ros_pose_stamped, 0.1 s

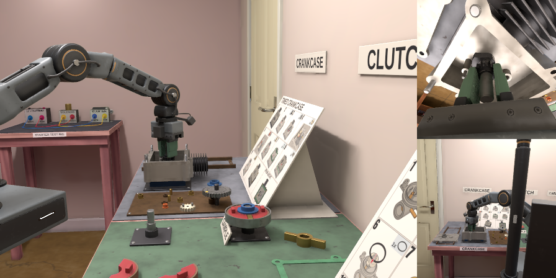R 292 549 86, 1 1 -100, 96 -27 1, 25. Base. Camera 886 -582 354, -36 91 -17, 93 37 -2
pose: {position: {x: 0.2916, y: 0.5489, z: 0.0865}, orientation: {x: -0.797, y: -0.604, z: -0.005, w: 0.001}}
gripper: {position: 0.0247}
base: {forward: 0.0000, left: 0.0000, turn_left: 0.000}

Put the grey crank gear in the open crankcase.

pose: {position: {x: 0.2911, y: 0.5483, z: 0.0823}, orientation: {x: -0.798, y: -0.603, z: 0.000, w: -0.003}}
gripper: {position: 0.0150}
